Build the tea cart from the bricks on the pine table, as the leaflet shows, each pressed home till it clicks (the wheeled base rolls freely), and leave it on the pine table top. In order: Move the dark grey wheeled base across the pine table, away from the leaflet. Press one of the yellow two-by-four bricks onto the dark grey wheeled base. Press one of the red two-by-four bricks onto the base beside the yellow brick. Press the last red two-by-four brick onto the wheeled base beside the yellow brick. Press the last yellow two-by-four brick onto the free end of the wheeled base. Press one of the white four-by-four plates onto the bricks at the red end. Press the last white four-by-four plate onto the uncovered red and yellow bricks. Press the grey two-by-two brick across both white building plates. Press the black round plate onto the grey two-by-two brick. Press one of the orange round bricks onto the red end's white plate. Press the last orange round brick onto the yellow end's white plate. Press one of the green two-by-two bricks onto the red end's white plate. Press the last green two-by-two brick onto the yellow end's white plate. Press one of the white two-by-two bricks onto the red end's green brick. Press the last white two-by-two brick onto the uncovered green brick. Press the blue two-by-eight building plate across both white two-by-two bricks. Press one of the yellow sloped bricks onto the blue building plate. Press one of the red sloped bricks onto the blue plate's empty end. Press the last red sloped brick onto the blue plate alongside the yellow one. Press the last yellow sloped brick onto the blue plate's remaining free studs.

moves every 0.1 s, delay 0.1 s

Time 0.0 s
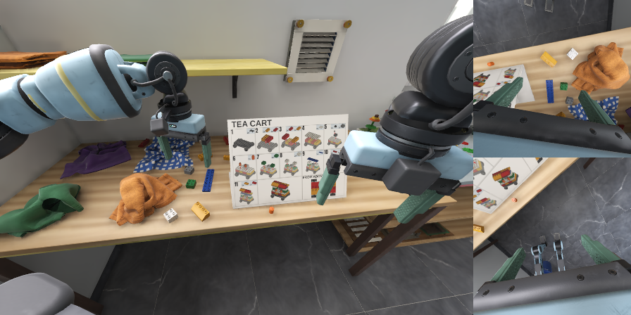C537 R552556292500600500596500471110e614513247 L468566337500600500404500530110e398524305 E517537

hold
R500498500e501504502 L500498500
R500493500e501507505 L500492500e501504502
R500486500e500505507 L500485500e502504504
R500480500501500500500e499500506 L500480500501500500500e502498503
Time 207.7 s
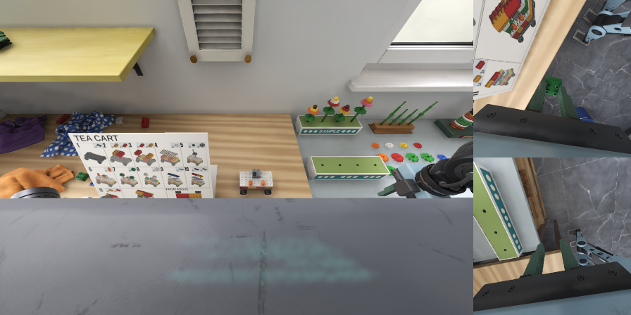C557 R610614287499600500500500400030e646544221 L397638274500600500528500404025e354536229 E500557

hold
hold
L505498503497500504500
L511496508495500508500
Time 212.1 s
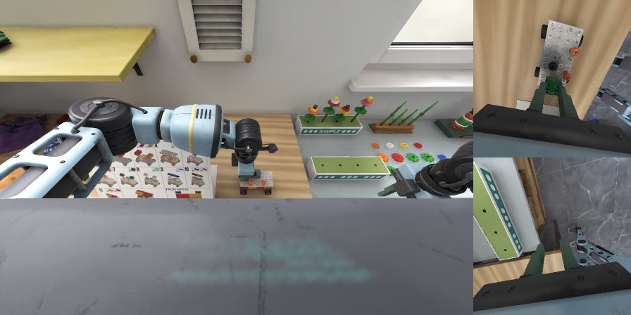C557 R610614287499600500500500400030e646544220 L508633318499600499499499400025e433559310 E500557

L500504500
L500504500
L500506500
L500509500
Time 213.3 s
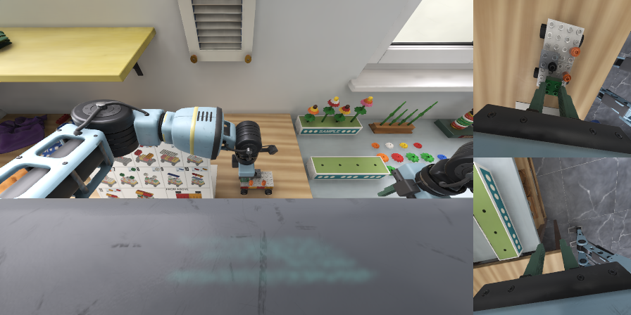C557 R610614287499600500500500400030e646544221 L509634318500600500499500400025e434561310 E500557

hold
L499501501
L499498501
L499497501
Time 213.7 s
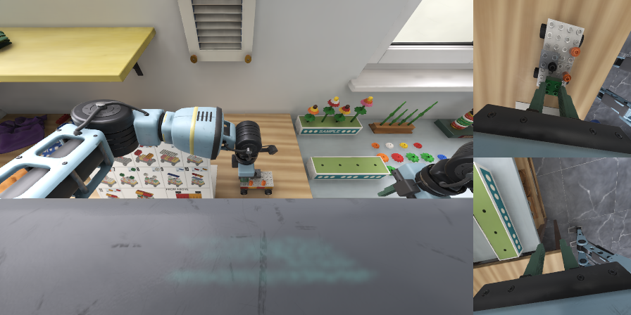C557 R610614287499600500500500400030e646544221 L508634318500600499499499400025e434560310 E500557

hold
L501500500
L501502500
L500504500
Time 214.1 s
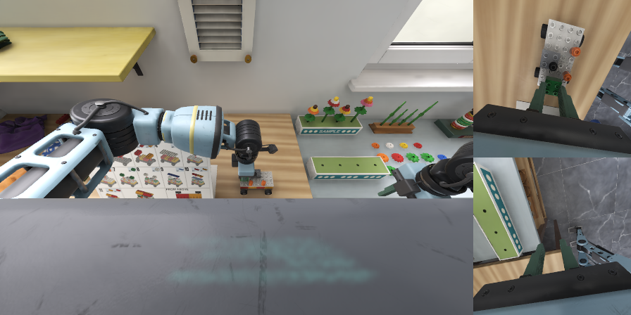C557 R610614287499600500500500400030e646544221 L508633318500600500499500400025e434560310 E500557

L500505500
L500506500
L499509500
hold
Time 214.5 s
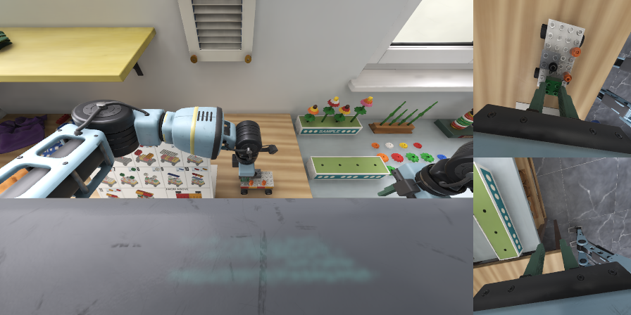C557 R610614287499600500500500400030e646544221 L509634319500600500499500400025e434561310 E500557

hold
L498507500
L498505500
hold
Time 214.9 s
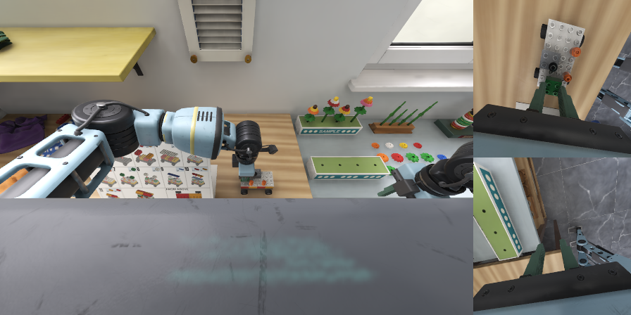C557 R610614287499600500500500400030e646544221 L509634318500600500499500400025e434561310 E500557

hold
hold
L499505500
L499504500
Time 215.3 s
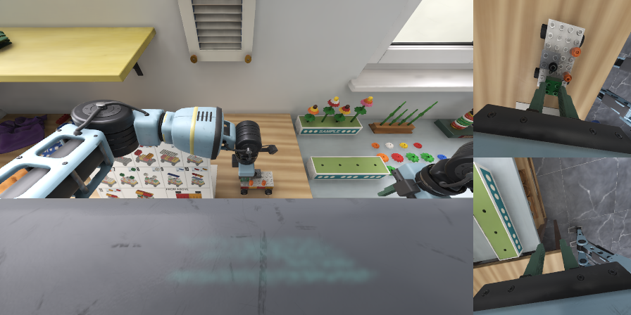C557 R610614287499600500500500400030e646544221 L509634318500600500499500400025e434561310 E500557

L499501500
L499498500
L500497500
hold
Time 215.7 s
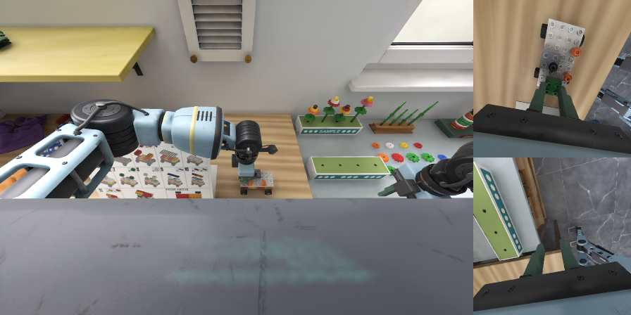C557 R610614287499600500500500400030e646544220 L508634318500600499499499400025e434560310 E500557

hold
L500502500
L500504500
L500505500
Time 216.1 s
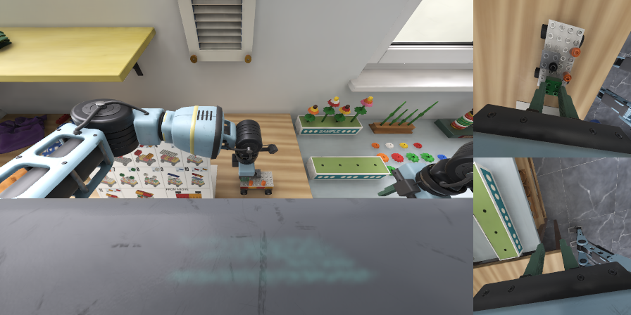C557 R610614287499600500500500400030e646544220 L508634318499600500499500400025e434560310 E500557

L500506500
L500508500
hold
hold
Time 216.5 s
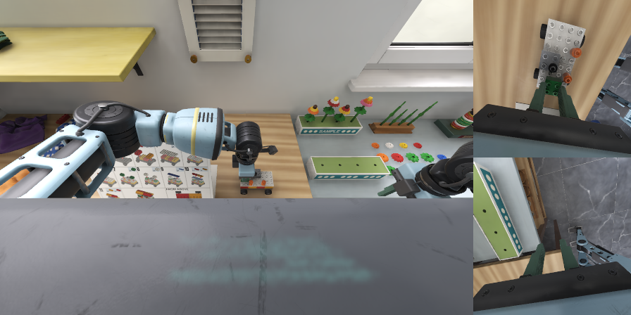C557 R610614287499600500500500400030e646544221 L509635319500600500499500400025e434561310 E500557

L499503500
L499501500
hold
hold
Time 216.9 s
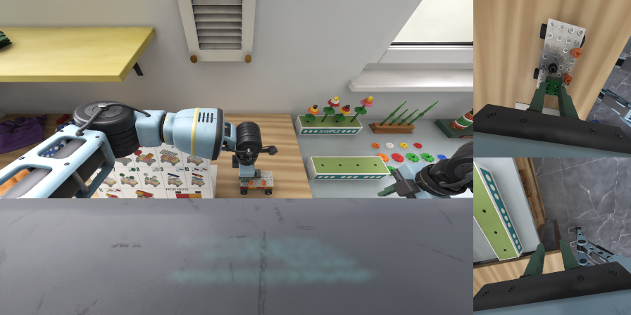C557 R610614287499600500500500400030e646544221 L509635318500600500499500400025e434561310 E500557

hold
L500501500500500500510
hold
hold
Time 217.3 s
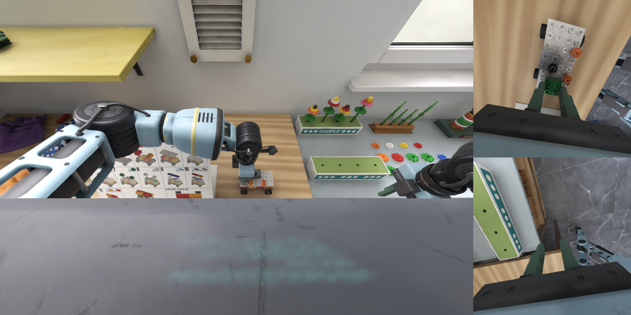C557 R610614287499600500500500400030e646544221 L509635318500600500499500400034e434561310 E500557

hold
L500499499
L499493498
L498485496500501499500
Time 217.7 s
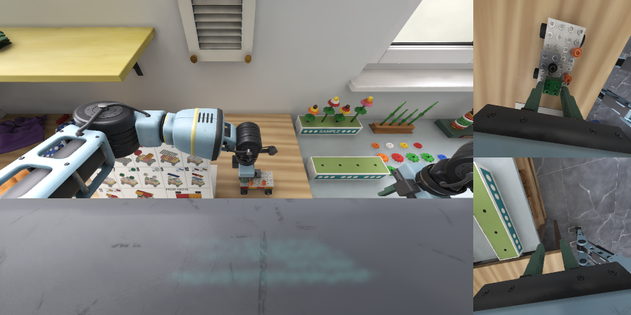C557 R610614287499600500500500400030e646544220 L509635318500600500499500400035e434561310 E500557

L492477485500503498500e484485502
L484471473499504496500e473482501
L475470467498505495500
L468471467498505495500
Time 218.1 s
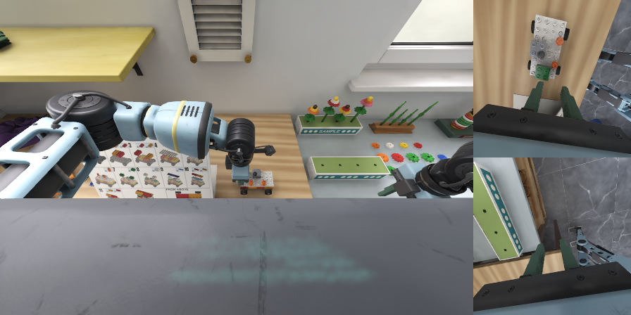C557 R610614287499600500500500400030e646544220 L504624310504600499494499400035e427556310 E500557

L462475471498505496500
L458480474498505496500
L454484478497505496500
L450487482497505497500
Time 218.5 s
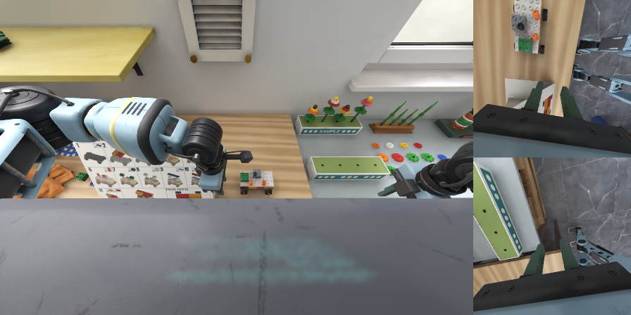C557 R610614287499600500500500400030e646544220 L487614298510599496486498401035e407551306 E500557

L448491486497505497500
L447493489498504498500e445491460
L447495492498504498500e449490455
L446496494498504499500
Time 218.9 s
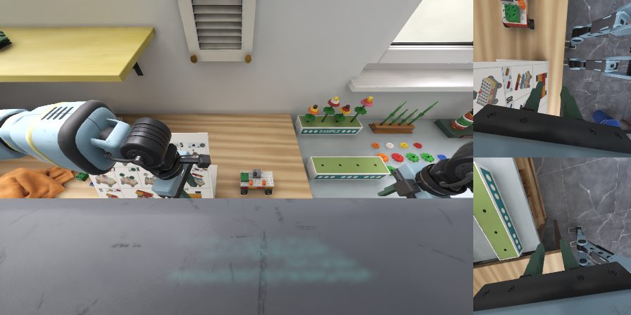C557 R610614287499600500500500400030e646544220 L465610293514599493480496402035e383548292 E500557

L445498496498503499500
L445498498498503500500
L445498499499503500500
L446499500499503500500
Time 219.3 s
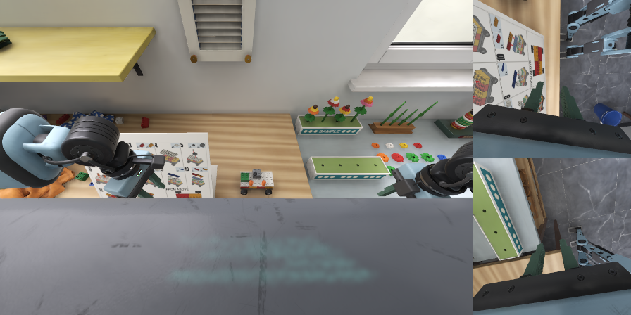C557 R610614287499600500500500400030e646544221 L441609292516598489475493403035e364545269 E500557

L445499501499503500500
L445500503500503500500
L445500504
L445501504500502501500
